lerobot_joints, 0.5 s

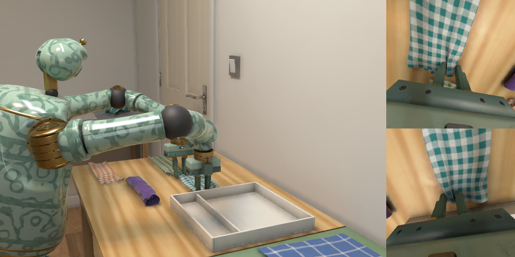R joints 119 19 -116 80 -96 81 -58, 603 -99 15, 0 5 -100, 100 0 0, 22. L joints 116 23 -111 82 -101 84 -59, 601 108 16, -1 -7 -100, -100 0 1, 23. Torso joints 168. Base. Camera 63 -1299 521, 38 90 -21, 92 -39 -1
{"right_j1.pos": 118.8, "right_j2.pos": 19.4, "right_j3.pos": -116.0, "right_j4.pos": 80.4, "right_j5.pos": -96.0, "right_j6.pos": 80.7, "right_j7.pos": -58.1, "right_grip.pos": 20, "left_j1.pos": 115.7, "left_j2.pos": 22.7, "left_j3.pos": -110.6, "left_j4.pos": 81.6, "left_j5.pos": -101.3, "left_j6.pos": 84.5, "left_j7.pos": -59.0, "left_grip.pos": 21, "t1.pos": 167.6, "forward.pos": 0.0, "left.pos": 0.0, "turn_left.pos": 0.0}

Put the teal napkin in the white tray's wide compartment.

{"right_j1.pos": 118.8, "right_j2.pos": 19.5, "right_j3.pos": -116.1, "right_j4.pos": 80.6, "right_j5.pos": -96.1, "right_j6.pos": 80.6, "right_j7.pos": -57.8, "right_grip.pos": 17, "left_j1.pos": 115.7, "left_j2.pos": 22.7, "left_j3.pos": -110.7, "left_j4.pos": 81.8, "left_j5.pos": -101.7, "left_j6.pos": 84.3, "left_j7.pos": -58.5, "left_grip.pos": 17, "t1.pos": 167.5, "forward.pos": 0.0, "left.pos": 0.0, "turn_left.pos": 0.0}
